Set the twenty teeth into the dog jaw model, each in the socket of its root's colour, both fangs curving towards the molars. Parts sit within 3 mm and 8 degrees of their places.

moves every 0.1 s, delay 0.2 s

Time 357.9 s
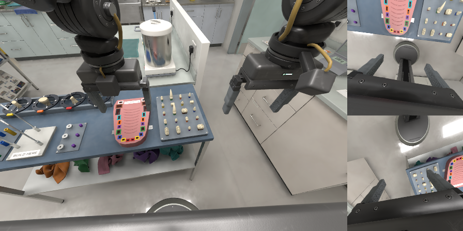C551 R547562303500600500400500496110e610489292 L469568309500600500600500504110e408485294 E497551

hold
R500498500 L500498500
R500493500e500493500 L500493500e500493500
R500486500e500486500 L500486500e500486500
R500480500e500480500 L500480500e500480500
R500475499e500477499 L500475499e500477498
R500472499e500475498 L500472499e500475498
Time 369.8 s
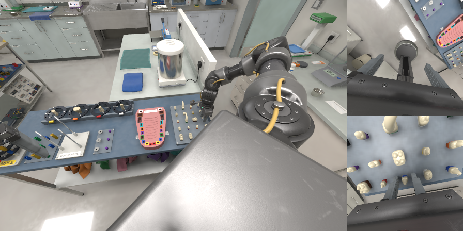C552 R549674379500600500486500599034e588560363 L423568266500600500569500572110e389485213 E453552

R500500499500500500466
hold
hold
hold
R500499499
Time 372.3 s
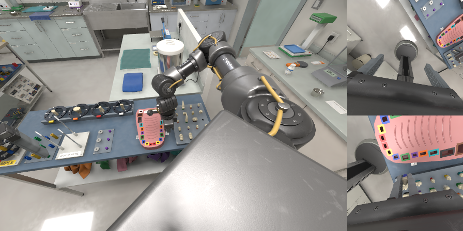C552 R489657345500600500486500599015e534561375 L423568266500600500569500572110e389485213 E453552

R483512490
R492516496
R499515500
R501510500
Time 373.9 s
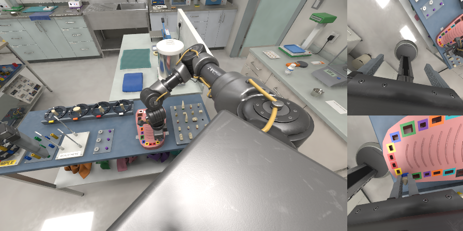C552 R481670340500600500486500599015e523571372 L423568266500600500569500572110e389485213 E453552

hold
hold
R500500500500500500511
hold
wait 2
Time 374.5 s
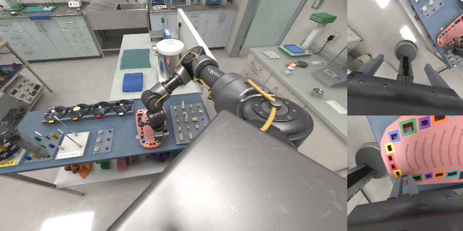C552 R481672340500600500486500599015e523572372 L423568266500600500569500572110e389485213 E453552

hold
hold
R500494500
R500483500e498486502
R501468502
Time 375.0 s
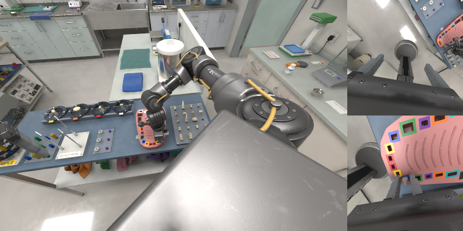C552 R481672340500600500486500599026e523572372 L423568266500600500569500572110e389485213 E453552

R502455505
R508455515
R516465531
R524481545
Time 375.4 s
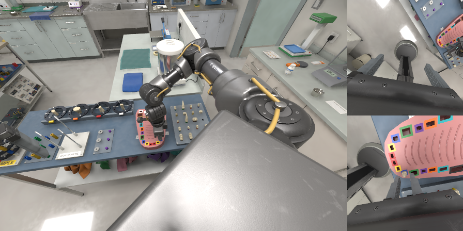C552 R482658342500600500486500599026e527560375 L423568266500600500569500572110e389485213 E453552

R527492552
R528499554e541492501
R527500553
R526505552
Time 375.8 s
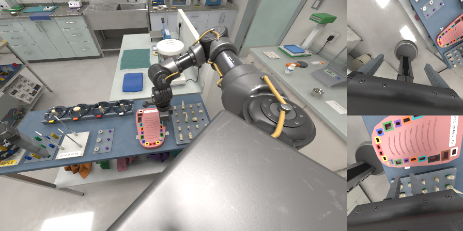C552 R491650360500600500486500599026e545555376 L423568266500600500569500572110e389485212 E453552

R524512549
R522525542
R517537532
R510542520
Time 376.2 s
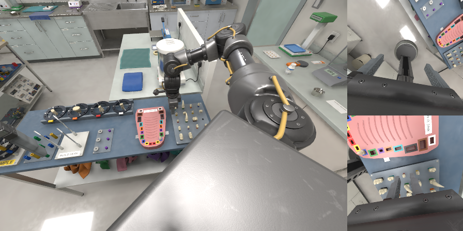C552 R501653380500600499486501599026e555555375 L423566266500600500569500572110e390485212 E453552

R504540509
R501531502e491514499
R500521499
R499511499
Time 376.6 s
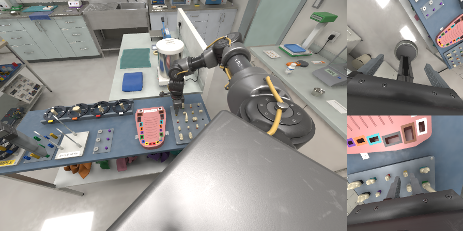C552 R505669387500600499486501599026e552563374 L423566266500600500569500572110e389484212 E453552

hold
hold
hold
hold
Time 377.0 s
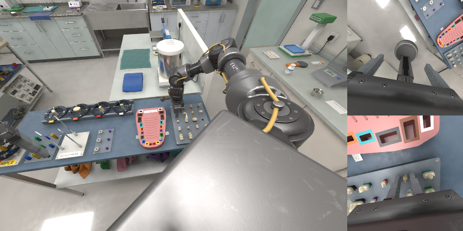C552 R505674387500600500486500599026e551566375 L423568266500600500569500572110e389485213 E453552

hold
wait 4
R499500499500500500474
hold
hold
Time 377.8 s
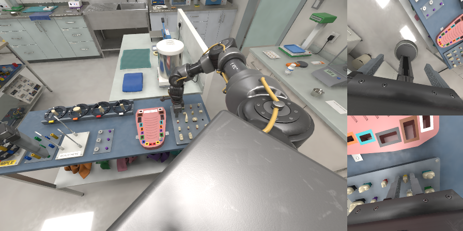C552 R505674387500600500486500599026e551566374 L423568266500600500569500572110e389485212 E453552

R500499500
R501497500
R501492500
R500484500
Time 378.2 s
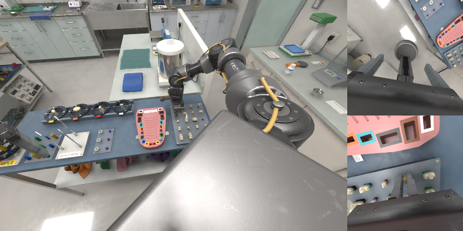C552 R505674387500600500486500599012e551565375 L423568266500600500569500572110e389485213 E453552

R499475500
R497466495
R493459486
R486463473
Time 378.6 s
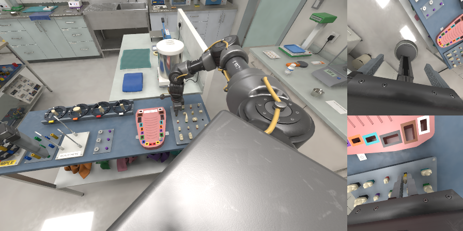C552 R505666387500600500486500599012e554561375 L423568266500600500569500572110e389485212 E453552

R479476460
R473490450e475495503
R471497447
R471499447
